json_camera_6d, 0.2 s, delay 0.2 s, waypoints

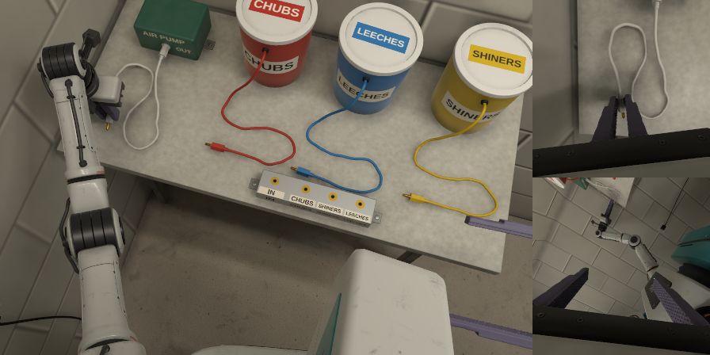R 273 129 709, -97 -21 15, -20 98 5, 128. L -346 -141 1133, 0 21 98, 99 10 -2, 16. Base. Camera 1065, 0 -35 -94
{"right": {"position": [0.273, 0.129, 0.709], "rotation": [0.154, -0.018, 0.988, -0.202, 0.978, 0.049], "gripper": 0.128}, "left": {"position": [-0.346, -0.141, 1.133], "rotation": [0.100, -0.972, 0.213, 0.995, 0.098, -0.022], "gripper": 0.016}, "base": [0.000, 0.000, 0.000]}

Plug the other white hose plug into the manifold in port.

{"right": {"position": [0.274, 0.129, 0.709], "rotation": [0.154, -0.018, 0.988, -0.202, 0.978, 0.049], "gripper": 0.128}, "left": {"position": [-0.315, -0.149, 1.123], "rotation": [0.154, -0.985, 0.079, 0.987, 0.151, -0.052], "gripper": 0.000}, "base": [0.000, 0.000, 0.000]}
